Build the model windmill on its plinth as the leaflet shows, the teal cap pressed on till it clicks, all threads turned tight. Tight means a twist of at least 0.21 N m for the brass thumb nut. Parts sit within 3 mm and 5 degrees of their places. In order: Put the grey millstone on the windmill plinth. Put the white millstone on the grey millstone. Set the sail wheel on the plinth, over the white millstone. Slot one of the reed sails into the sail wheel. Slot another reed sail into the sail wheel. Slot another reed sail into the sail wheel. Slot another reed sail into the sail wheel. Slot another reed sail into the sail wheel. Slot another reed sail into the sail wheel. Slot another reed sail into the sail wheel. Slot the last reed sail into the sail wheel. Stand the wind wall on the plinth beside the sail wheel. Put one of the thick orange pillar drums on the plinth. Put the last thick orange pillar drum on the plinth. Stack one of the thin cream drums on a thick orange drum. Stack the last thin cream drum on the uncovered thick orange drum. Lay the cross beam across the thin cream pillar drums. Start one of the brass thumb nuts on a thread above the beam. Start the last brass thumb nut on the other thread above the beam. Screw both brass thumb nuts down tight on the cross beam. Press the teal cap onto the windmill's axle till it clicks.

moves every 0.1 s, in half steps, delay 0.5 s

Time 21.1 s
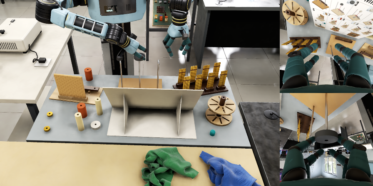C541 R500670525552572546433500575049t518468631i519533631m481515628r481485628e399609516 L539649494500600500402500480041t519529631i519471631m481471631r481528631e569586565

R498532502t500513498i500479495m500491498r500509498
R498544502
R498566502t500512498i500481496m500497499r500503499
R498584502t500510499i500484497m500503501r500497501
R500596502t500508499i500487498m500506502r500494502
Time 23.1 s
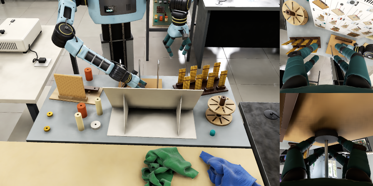C541 R500722525551572547433499575049t518468631i519533631m481515628r481485628e410639518 L539649494500600500402500480041t519529631i519471631m481471631r481528631e569586565

Rt500506499i500490498m500496499r500504499
R498498502t500499500i500501500m500502500r500498500
R498496502t500497500i500503500m500507501r500493501
R498494502t500496500i500504500m500509501r500491501
R495486493t500490500i500510500m500519501r500481501
R489474475t500486500i500514500m500523501r500477501
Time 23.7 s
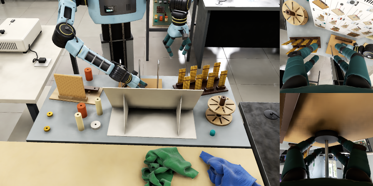C541 R500722525551573546433499575049t518468631i519533631m481520630r481480630e411640518 L539649494500600500402500480041t519529631i519471631m481471631r481528631e569586565

R473456450t500491500i500510500
R454438425
R429424414m500505500r500495500
R409416414
R391416421497496505500
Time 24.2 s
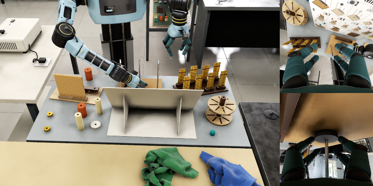C541 R499721524551573546433499575064t518460631i519540632m481531631r481468631e410639518 L539649494500600500402500480041t519529631i519471631m481471631r481528631e569586565

R380422429491492513500m500501500
R373430434484486517500
R367440439479482522500e447432510
R362454438472480527500
R360470435469478531500
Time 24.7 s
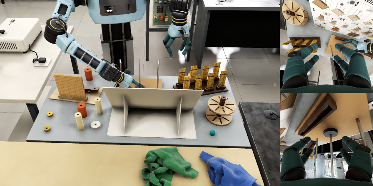C541 R487707508551573546434500575078t518453631i519547631m481546631r481454631e398630517 L539649494500600500402500480041t519529631i519471631m481471631r481528631e569586565

R371492429467478530500
R389520421465478530500
R421552415466478528500
R456586414466478526500
R492608419467480524500
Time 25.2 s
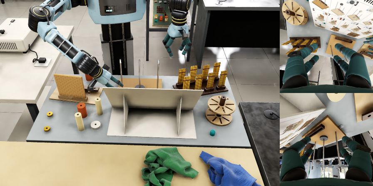C541 R458694493536585538426500568078t518453631i519547631m481547631r481453631e385616519 L539649494500600500402500480041t519529631i519471631m481471631r481528631e569586565

R520620429469482520500
R535610446475486515500
R537588467480490508500
R528560483487494505500
R516534493
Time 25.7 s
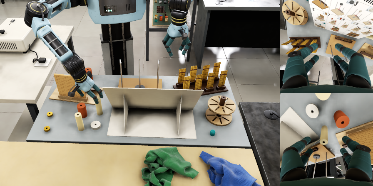C541 R439703474513597520417500555078t518453631i519547631m481547631r481453631e390619518 L539649494500600500402500480041t519529631i519471631m481471631r481528631e569586565

R506518499
hold
hold
R500500502498500500500
hold
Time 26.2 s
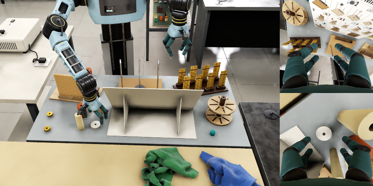C541 R445722465504600508412499548078t518453631i519547631m481547631r481453631e404630516 L539649494500600500402500480041t519529631i519471631m481471631r481528631e569586565

hold
R502514502t501506500i500495500m500494500r500506500
R502528500t501512500i500489500m500488500r500512500
R502532502t500512500m500488500r500512500
R502524502t500512500i500489500m500488500r500512500
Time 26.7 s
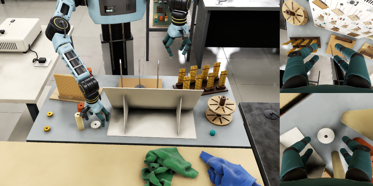C541 R445725464503600507412500548078t518453631i519547631m481547631r481453631e406631516 L539649494500600500402500480041t519529631i519471631m481471631r481528631e569586565

R502512502t500512500i500489500m500488500r500512500
Rt500510500i500488500m500488500r500511500
R497500504t500505500i500489500m500495500r500505500
Rt500501500i500499500
Rt500510497i500486496m500488496r500512496
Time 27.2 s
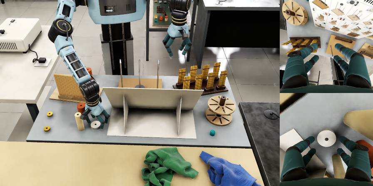C541 R446729464503600507412500548057t519465631i519538632m481536631r481464631e408634517 L539649494500600500402500480041t519529631i519471631m481471631r481528631e569586565

Rt500519494i500474491m500475491r500525491
Rt500523491i500465486m500469486r500531486
Rt500520493i500468488m500481491r500520491
Rt500519494i500471490m500494498r500506498
Rt500514496i500476493m500500501r500500501
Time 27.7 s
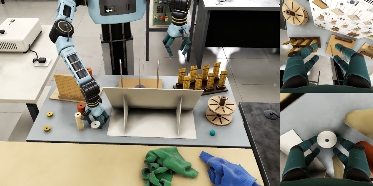C541 R446730464503600506412500548041t519473631i519530632m481524631r481476631e409636517 L539649494500600500402500480041t519529631i519471631m481471631r481528631e569586565

Rt500512497i500480495m500504502r500496502
Rt500510498i500484496m500506503r500494503
R499488504t500508499i500487497m500508503r500492503 L508506500496500499500
R497468505t500507499i500488498m500508503r500493503 L524518493492500498500
R488436510i500489498r500494502e463444491 L550538484480498496500e534532515
R473404521500502500500 L578560475465496493500e553546531
R462380537r500499500 L602576467449492488500e570562549
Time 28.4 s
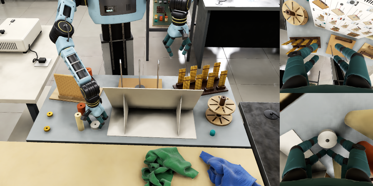C541 R446730464503600506412500548039t519475631i519530631m481508626r481492626e409636517 L539649494500600500402500480041t519529631i519471631m481471631r481528631e569586565

R458370555i500487498m500499500r500501500e399410516 L615586466438492485500e576578560
R467370573502504500500t500509498r500502499e398420529 L617588464432492484500e571588565
R483374584i500486497m500498499 L618590462432492482500e558592558
R507384595502504500500 L616590460440494484500
R533396602t500508498i500487497m500501500r500499500 L618592458456496487500
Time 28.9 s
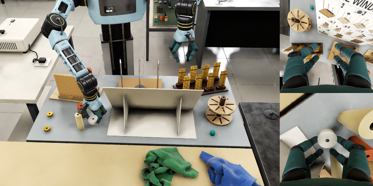C541 R443719465503600505412500548040t519475631i519530631m481516629r481484629e403627516 L549656490503599487402500479041t519529631i519471631m481471631r481529631e574590567

R559410604504502501500t500507499i500488498 L618590458471498492500
R579422604504504501500r500498501 L616586460e496554479
R595436598 L601574465e489546471
R605446597 L576556475
R614454592502502498500 L550534484496500497500
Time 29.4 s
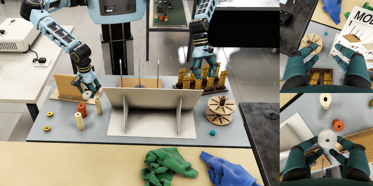C541 R440692482504600504414501550039t519475631i519531631m481515628r481485628e382608521 L575675480515583446404500473041t519529631i519471631m481471631r481529631e588607580

R621460589502504498500t500506498i500490498m500502501r500498500
R626466584i500491498m500503501e609474485 L508504500
R629472581t500505499m500503501r500497501e620478489
R630478575502502498500t500507499i500488498m500499500r500501500
R627482570t500510497i500483496m500494498r500506498
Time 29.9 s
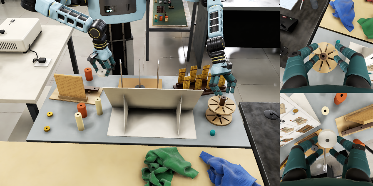C541 R459677503503600505415500552040t519475632i519531632m481516629r481483629e386598522 L596692472517577439404500472041t519529631i519471631m481471631r481529631e588617577

R610486561500502498500t500511497i500482496m500493498r500508498
R584490547t500510497i500484496m500496498r500505498
R553496531t500508498i500485497m500500499r500501500
R525504517t500507499i500488498m500503501r500497501
R507510507t500506499i500489498m500505502r500495502
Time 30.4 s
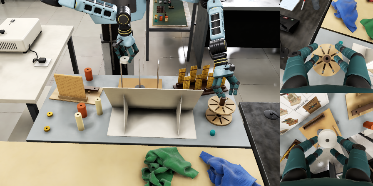C541 R489671521503600506416499554039t519475631i519531631m481517629r481483629e414593520 L598693471518577438404500472041t519529631i519471631m481471631r481529631e587619575

R500512502i500490498r500495501
R500510502m500504501r500496501
R500506502t500506499
R498504502t500507498i500489498m500501500r500499500
Rt500508498i500486497m500497499r500503499
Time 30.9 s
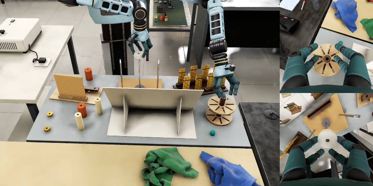C541 R500670527503600506416500555040t519475631i519531631m481515629r481485629e425593521 L598693471518577438404500472041t519529631i519471631m481471631r481529631e587619575

Rt500509498i500485497m500495499r500504499
Rt500510498i500484497m500495499r500505499
Rt500509498
Rt500508498i500486497m500500499r500501500
Rt500506498i500489498m500503501r500497501
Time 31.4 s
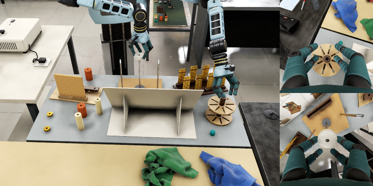C541 R501672527504600506416500555039t519475631i519531631m481518629r481482629e425594521 L598693471518577438404500472041t519529631i519471631m481471631r481529631e587619575

Rt500505499i500491499m500505502r500494502
Ri500492499m500506502r500494501 L494498501
Rt500506499i500490499m500503501r500497501
Ri500489498m500500499r500501500 L493498503
Rt500508498i500486497m500496499r500504499
hold
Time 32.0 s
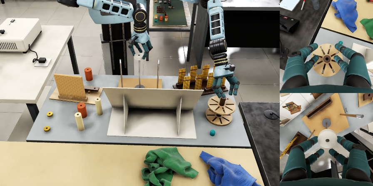C541 R501672527504600506416500555040t519475631i519531631m481516629r481484629e425594521 L598693471518577438404500472041t519529631i519471631m481471631r481529631e587619575

Ri500487497
Ri500488498m500500499r500500499
Rt500506498i500490498m500502500r500498500
R500502502t500506499m500503501r500497501
R500506500502500498500m500502501r500498501
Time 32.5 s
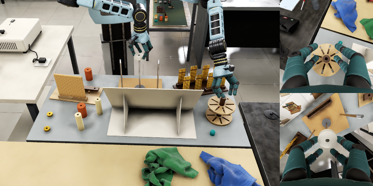C541 R501672527504600506416500555039t519475631i519531632m481516629r481484629e425594521 L598693471518577438404500472041t519529631i519471631m481471631r481529631e587619575

R500510500t500509498i500485497m500497499r500503499
R498512500
R498518502i500486497m500497499
R498524502t500508498i500487497m500500501r500501500
R497528504t500507499i500488498m500502501r500498501
R496528501502500500500t500506499i500489498m500503501r500497501
R496524499511500494500i500490498r500496501
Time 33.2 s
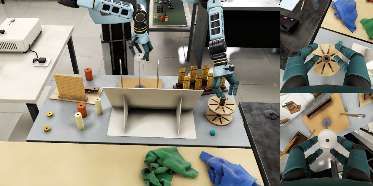C541 R501673527504600506416500555040t519475631i519531632m481517629r481483629e425595521 L598693471518577438404500472041t519529631i519471631m481471631r481529631e587619575

R495518497522500484500t500506499i500491499m500503501
R493514495533502476500t500505499r500497501
R491514494540502471500t500506498m500501500r500499500 L496496501
R491516494545500470500i500490498
R491516494547500469500i500489498r500501500
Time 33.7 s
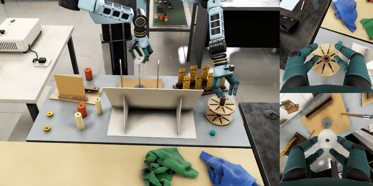C541 R501678527504600507416500555040t519475632i519531632m481516629r481484629e426598520 L598693471518577438404500472041t519529631i519471631m481471631r481529631e587619575

R491518492547500469500t500508498i500486497m500497499r500504499
R491520492545500470500t500511497i500482495m500493497r500508497
R493538495536500475500i500481495m500492497r500508497
R495560497526500483500i500483496m500495499r500505499
R496582499515502489500t500510498i500484497m500499500r500501500
